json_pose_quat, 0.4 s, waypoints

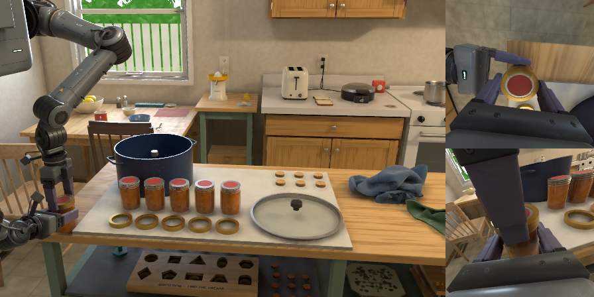R 248 -49 56, 5 98 -20, 100 -5 0, 68. L 247 -50 100, 0 0 -100, -1 100 0, 72. Base. Camera 985 -994 665, -22 91 -34, 97 23 0
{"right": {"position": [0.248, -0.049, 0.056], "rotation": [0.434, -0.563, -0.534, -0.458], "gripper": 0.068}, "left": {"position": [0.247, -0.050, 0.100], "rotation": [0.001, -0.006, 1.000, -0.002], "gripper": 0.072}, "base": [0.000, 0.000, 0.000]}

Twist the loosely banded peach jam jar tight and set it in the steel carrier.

{"right": {"position": [0.249, -0.047, 0.056], "rotation": [0.436, -0.560, -0.538, -0.454], "gripper": 0.081}, "left": {"position": [0.246, -0.050, 0.101], "rotation": [0.002, 0.005, 1.000, -0.002], "gripper": 0.063}}
